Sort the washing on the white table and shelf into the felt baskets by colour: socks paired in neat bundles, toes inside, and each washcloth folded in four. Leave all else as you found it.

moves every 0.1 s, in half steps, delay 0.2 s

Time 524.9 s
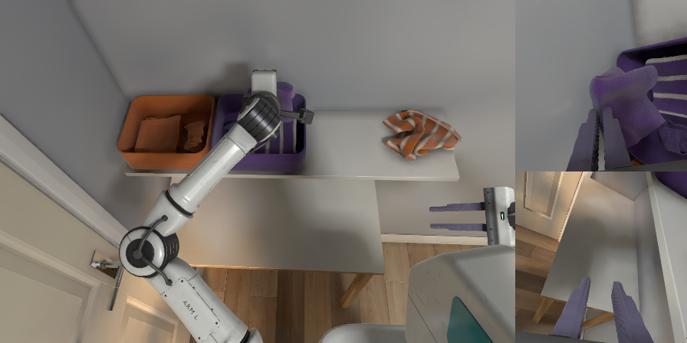C559 R594719343431566529506466594031e685668263 L494660409506555583496583445007e440650304

L503530535
L502524528
L501518521
hold
hold
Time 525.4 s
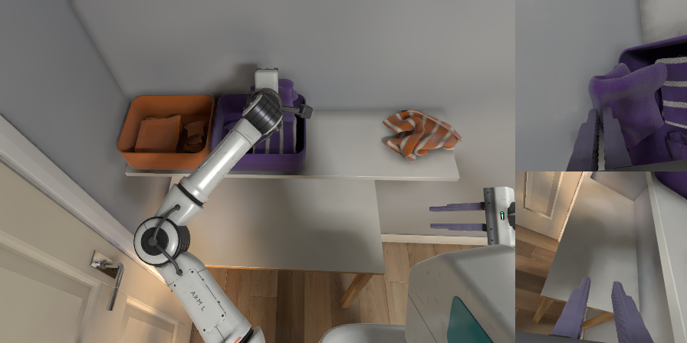C559 R594719343431566529506466594031e685668263 L495669419506555583496584445007e443653309

L500500500
hold
L500500500
hold
hold
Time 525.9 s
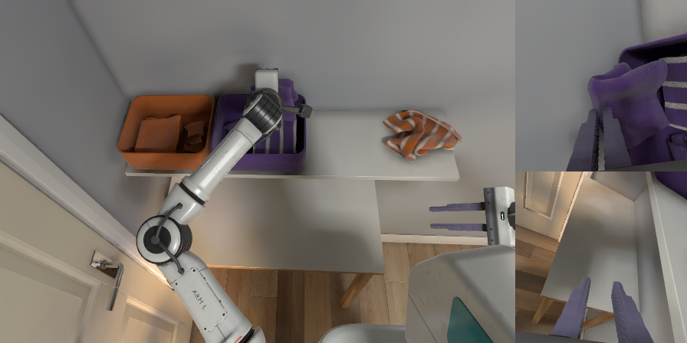C559 R594719343431566529506466594031e685668263 L495669420506555583496584445007e444653309

hold
hold
hold
hold
hold
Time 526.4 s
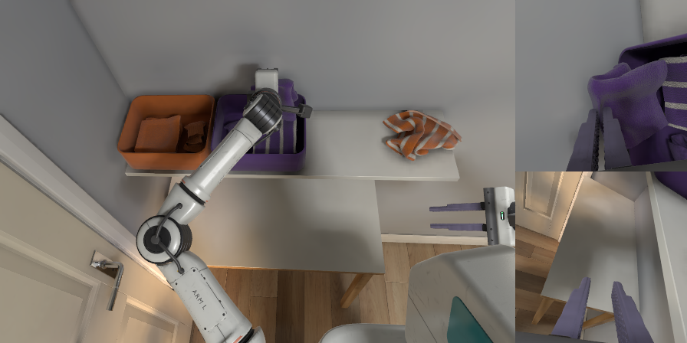C559 R594719343431566529506466594031e685668263 L495669420506555583496584445007e444653309

L500498500
L500488496e500488496
L499474488500500500500
L500462482497500501500
L499456475493500501500
L500462464491500500500
L498476454489500499500
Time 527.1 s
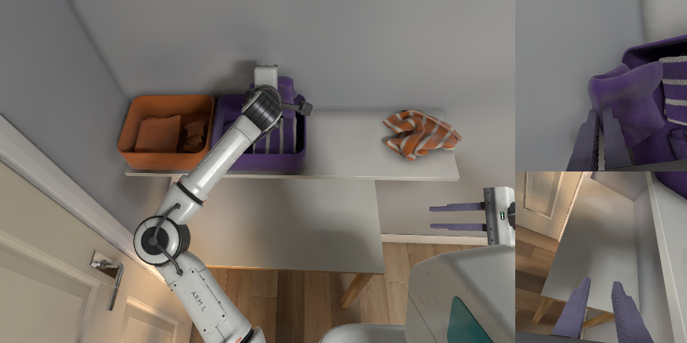C559 R594719343431566529506466594031e685668263 L495663417506556582496583444007e444648307

L494482448488500501500
L495482446488500501500
L498484445487500500500
L498484445486500502500
L496488445486500502500
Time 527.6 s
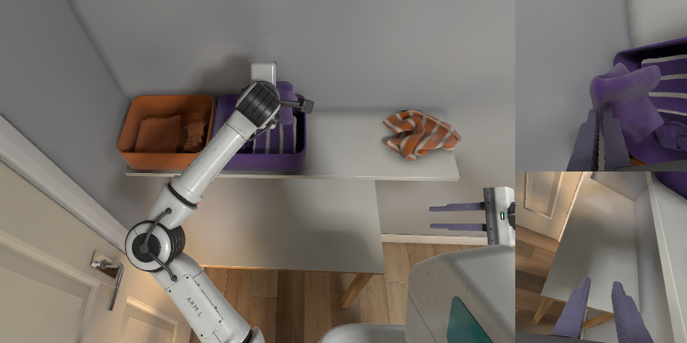C559 R594719343431566529506466594031e685668263 L494656403506564576496576436007e442644303

L496492445484498501500
L497496443484500501500
L497500441484500501500
L495502442482500500500e496484485
L495502442481500502500
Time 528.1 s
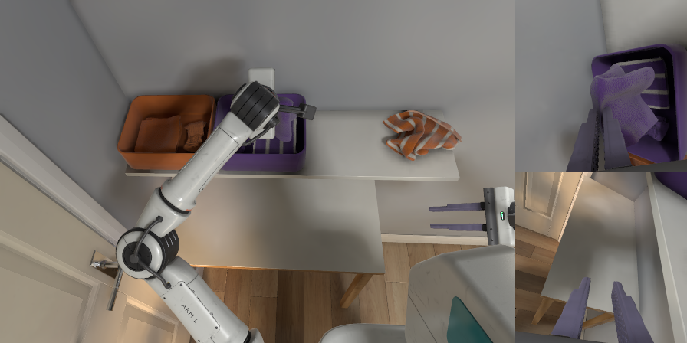C559 R594719343431566529506466594031e685668263 L493654387505574567495567426007e440641300

L496500440481500502500
L497502441482500500500
L496512445482500500500
L496524449479500501500
L497534456479500501500
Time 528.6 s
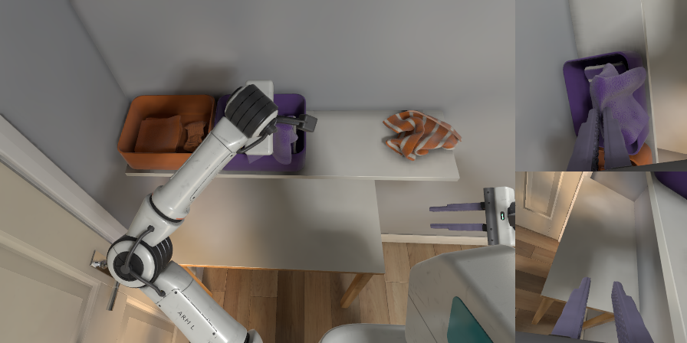C559 R594719343431566529506466594031e685668263 L492655371504584554494554416007e439639296

R500500500 L498542468481500502500
L498544481486500502500
L499542493491500500500
L501534498494500499500
L501526498496500500500
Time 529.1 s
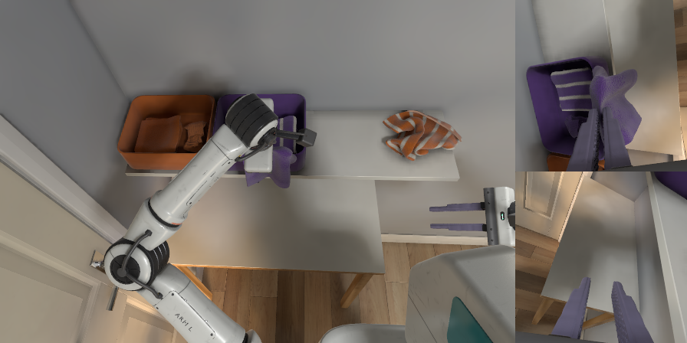C559 R594719343431566529506466594031e685668263 L491665362503592540494540409007e437642296

hold
L500504500
L500500500
hold
hold
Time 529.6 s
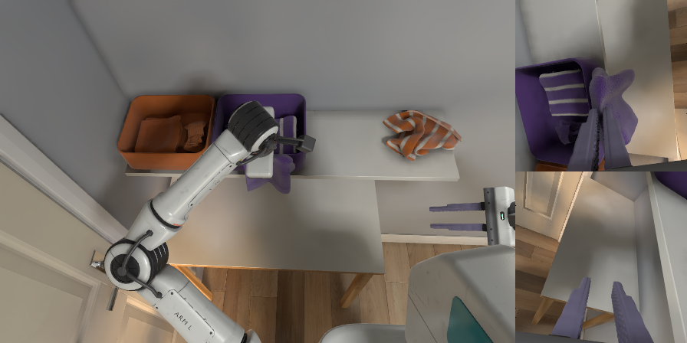C559 R594719343431566529506466594031e685668263 L491670362503592538494538408007e436643297

hold
hold
hold
hold
hold
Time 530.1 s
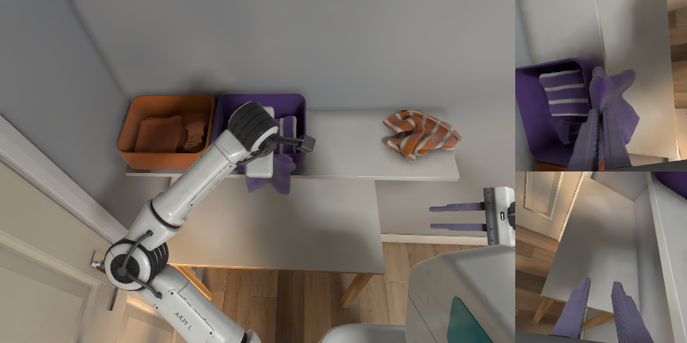C559 R594719343431566529506466594031e685668263 L491669362503592538494538408007e436643297

hold
L501500512
L502502523
L502504532
L503504539
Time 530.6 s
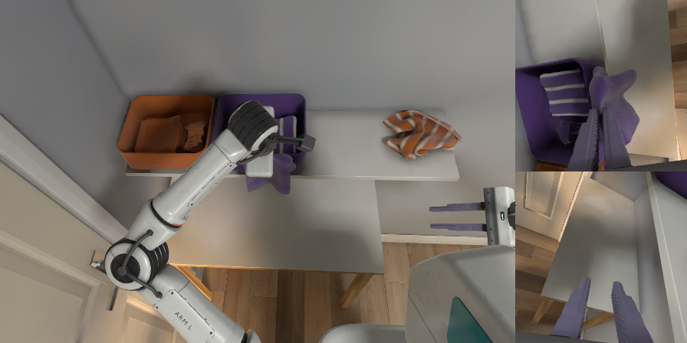C559 R594719342431566529506466594031e685668263 L491669363503592538493538408007e437643298

L503504544e522492515
L501504543
L502504541
L504508542
L501512543
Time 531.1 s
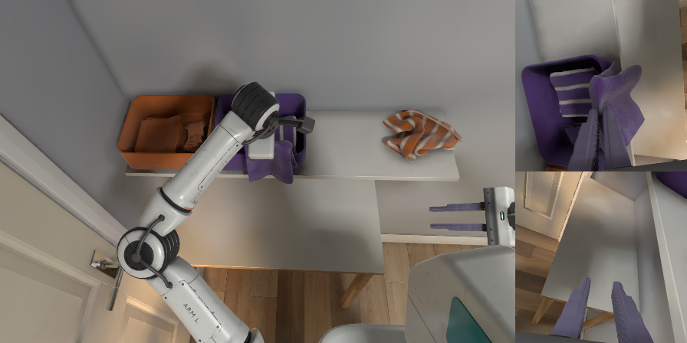C559 R594719343431566529506466594031e685668263 L492671375503593538494538408007e443642302

L502516541500500500500
L503518539
L503518539
L503520539
L502522537
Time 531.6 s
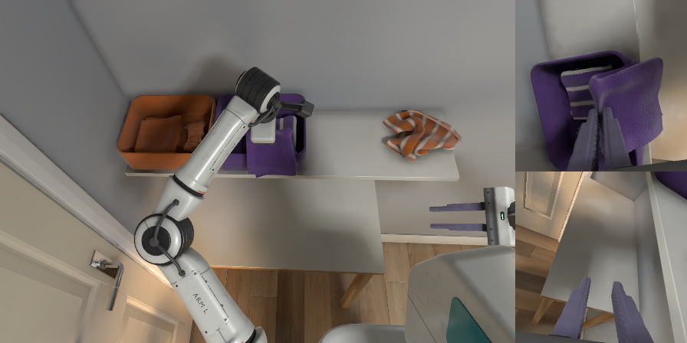C559 R594719343431566529506466594031e685668263 L493675386503593537494537407007e449644308

L503524535504500500500
L501526534
L501524530504500500500
L501524525
L502518519
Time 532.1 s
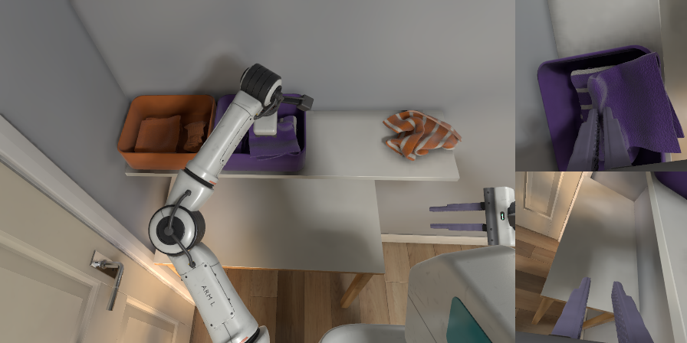C559 R594719343431566529506466594031e685668262 L493681396503592539494539408007e452647312

L502512514503500499500
hold
hold
hold
L500500500
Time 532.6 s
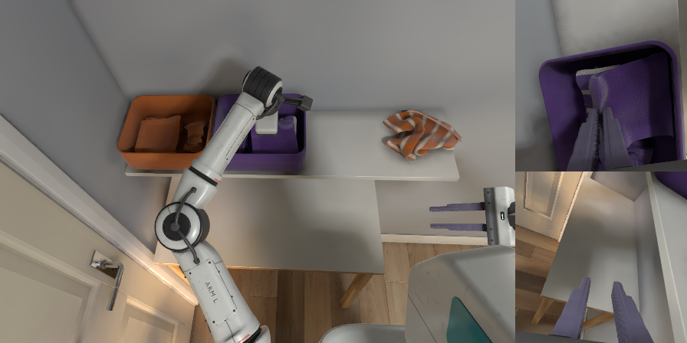C559 R594719343431566529506466594031e685668263 L494685400503591541494541409007e453648313

hold
L500502504
L500506509502500501500
L502512514
L501516521503500499500
L502518523504500500500
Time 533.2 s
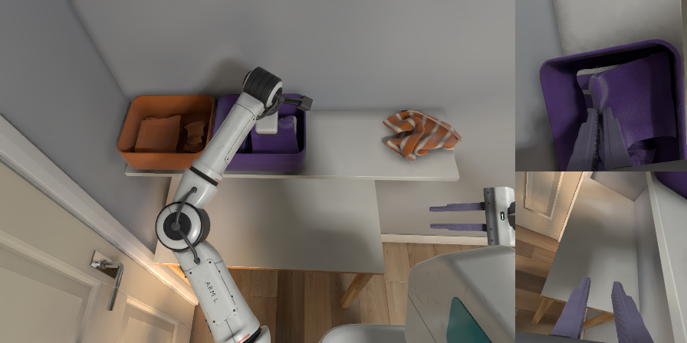C559 R594719343431566529506466594031e685668263 L494686402503591541493541409007e454649314

L502518523504500500500
L502518523504500500500
L501518525504500500500
L502516523504500500500
L501514521504500500500
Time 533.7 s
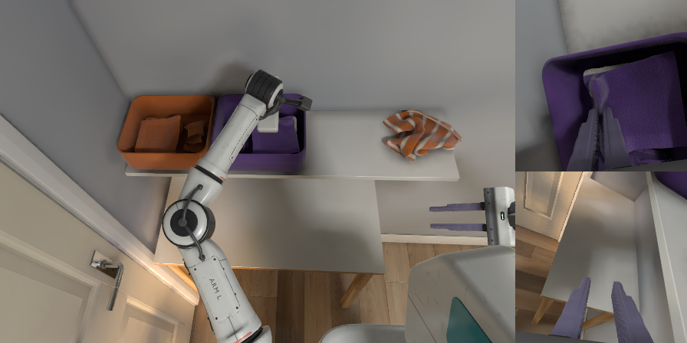C559 R594719343431566529506466594031e685668263 L494691408503590544494544411007e456652316

L501512516504500500500
L500510513
L500506509503500499500
hold
hold
